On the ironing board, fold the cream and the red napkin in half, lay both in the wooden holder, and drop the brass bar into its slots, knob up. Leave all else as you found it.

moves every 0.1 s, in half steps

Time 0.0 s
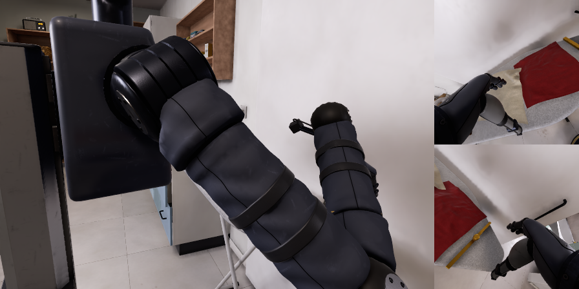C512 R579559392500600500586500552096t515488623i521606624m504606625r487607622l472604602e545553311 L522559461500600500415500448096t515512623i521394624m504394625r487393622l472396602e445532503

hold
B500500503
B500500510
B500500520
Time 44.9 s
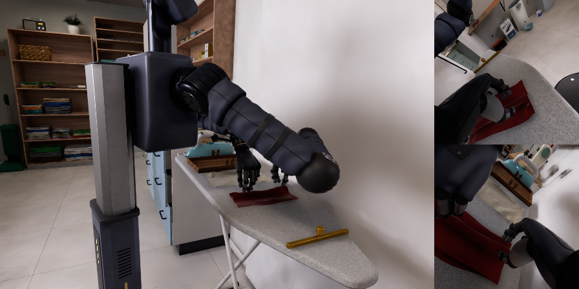C512 R568585487500600500462500592026t515526624i523568625m506567625r490541566l478539559e561543389 L530585471500600500462500593026t515474624i524433625m506433625r490460566l478461559e478535560

R494544499 L499544503499500498500
R499528498 L501530502
R502516499 L498518501
R500508500501500502500 L500508500
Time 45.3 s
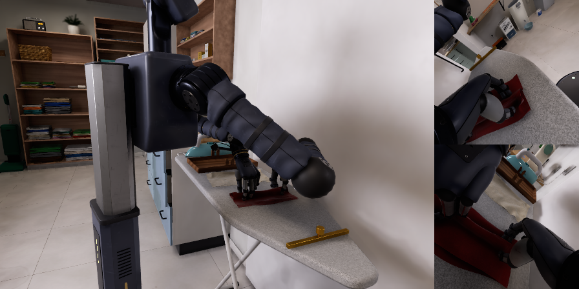C512 R567594486500600501462499593026t515526624i523568625m506567625r490541566l478539559e559545388 L530594472501600499462501593026t515474624i524433625m506433625r490460566l478461559e476539559

hold
R500504500500500500500t500503500i500499500m500499500 Lt500499500
Rt501507499i500497499m500497499r500500498l501500498 L500502500498500501500
Rt501508498r500500497
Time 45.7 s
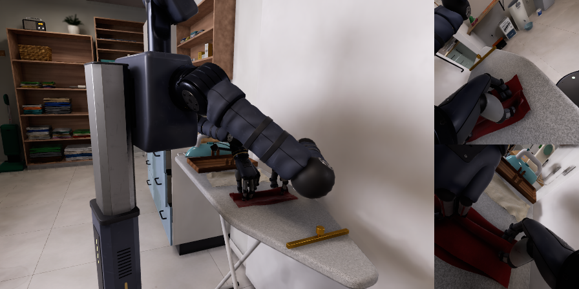C512 R567594486500600501463499593026t515526624i523567625m506567625r490541566l478539559e559545389 L530594472501600499462501593026t515474624i524433625m506433625r490460566l478461559e476539559

Rt500507499l501500497 Lt500499500
Rt500502499i500499500m500499500r500500497
Rt500499501i500500501m500500501r500500497l500500498
Rt500498501i500501501l500500498 Lt500503500i500495500m500496500
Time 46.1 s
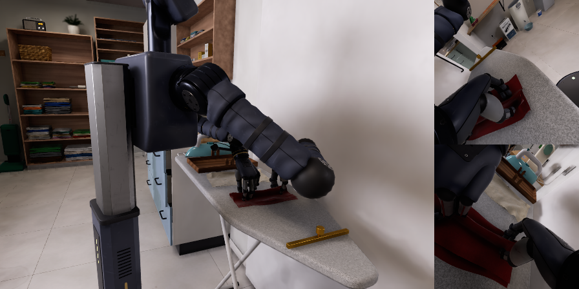C512 R567594487500600501462499593017t516532623i523565624m506564624r490541562l479539556e559545389 L530594472500600499462501593027t515474625i524433625m506433625r490460566l478461559e476539559

R500502500t500492501i500506501m500506501r499500500l500500499 Lt500513499i500487500m500487500
Rt499482501i500516501m500516501r500500502l500500502 L499504503t500524499i500481500m500481500
R501504502t499476501i500521501m500520501r500500504 Lt500525499m500484500
Rt500478501i500520500m500519500 L499502506t501522499i500490500m500489500
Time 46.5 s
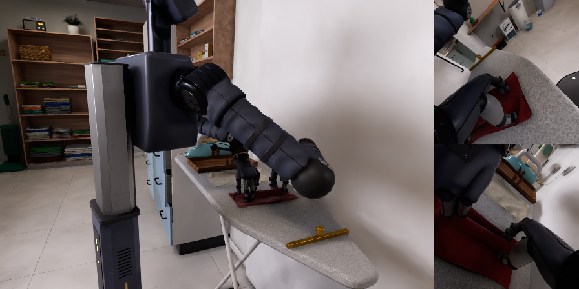C512 R567594487500600501463499593035t515523624i523573626m506573625r490540562l479539556e559545389 L530595472501600499462501593053t515487624i524418625m506419625r490460566l478461559e476539559

R498504501t500482500i500516499m500515499l500500502 L497502507t501515498i500497500m500494500
R498504501t500486499i500508499m500511499r500500502 L499502506m500495500
R500504500t500489499i500501500m500503500l500500502 L499502503t500503500i500501500m500499500
R502504499i500497500m500498500 L499502503t500488502i500505500m500505500r500500499l501499499
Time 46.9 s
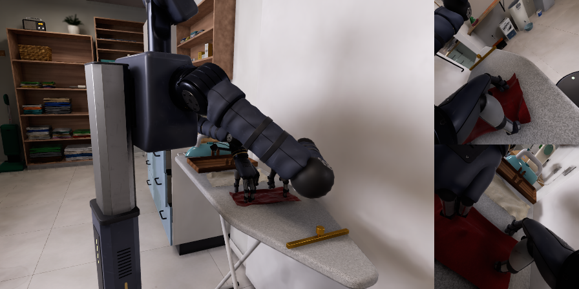C512 R566594487500600501462499593074t515502624i523591625m506592625r490540566l478539559e559545389 L530595473500600499462502593078t515505622i524412625m506411625r490460566l478461559e475539560

R502502499t501497499m500496500 L499502503t500476502i499510500m500510499r500500497l501499498
Rt500499500m500497500 L498502504t501468499i499514499m500514498l501499497
R501502502t500501500i500498500 L498502504t501476499m500511499r500500497
Rt500512501i500494500m500496500r500500499l501500499 L499504503t501486498i500508499m500508499r500500497l501500498
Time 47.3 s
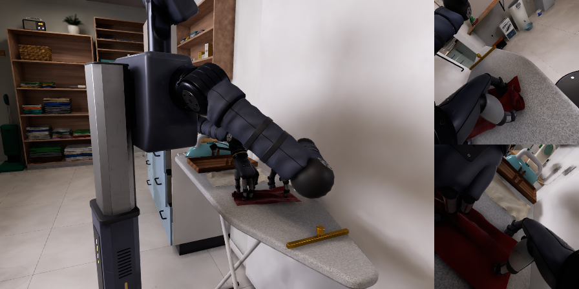C512 R566594487500600501462499593073t515499624i523588625m506588625r490540566l478539559e559545389 L529595474500600499462501593038t516478624i523425624m506424623r490460563l479460557e475539560

R500502500t501521500i500491500m500493499r500500497l501500497 L501502502i500506500m500507500r500500497l500500498
Rt501522500i500491500m500492499 L501502502t499500500m500505501r500500497l500500498
R499502503t501515500i500494500m500494500r500500497 Lt499503501r500500497l500500498
Ri500495500m500495501r500500497l500500498 L499502503r500499498l500499498
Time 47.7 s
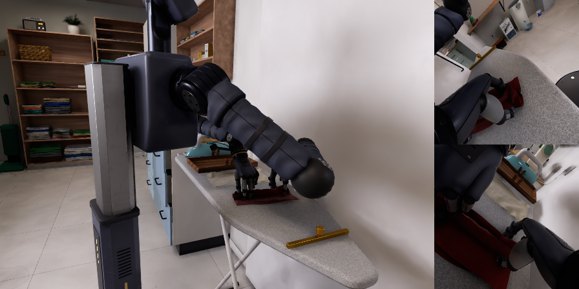C512 R567594487500600501463499593049t515515624i523579625m506581624r490540563l479540557e559545390 L529595474500600499462501593029t516474623i523430625m506430624r490460560l479460554e475539560

R499504503t500503500i500496500m500496501l500500498 Li500502501m500501501l500499499
Rt500502500r500500497l500500498 Lt500503501r500499501l500500501
Ri500498500m500498500r500501498l500501498 Lr500499502l501501502
Rt500501500i500498500m500498500r499501499l500501500 Lt500501500i501502500m500502500r500500503l501501503
